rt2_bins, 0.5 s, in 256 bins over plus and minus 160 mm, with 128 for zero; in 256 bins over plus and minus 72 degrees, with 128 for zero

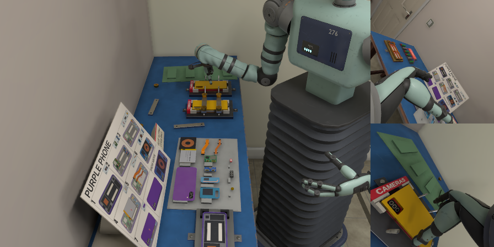R 105 -551 891, -18 13 -98, -61 -79 1, 59, tips 13 -9 103, 13 88 104, 6 36 62. L 418 292 1108, 17 -98 6, -94 -15 29, 81, tips 13 10 103, 18 -89 104, 3 -89 105. Base. Camera 984 622 1688, -42 -69 -59, -83 55 -5

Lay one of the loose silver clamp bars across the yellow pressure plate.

0 142 126 129 128 127 132 92 128 133 129 128 122 127 128 128 128 128 128 128 128 128 128 0 128 128 128 128 128 128 128 128 128 128 128 128
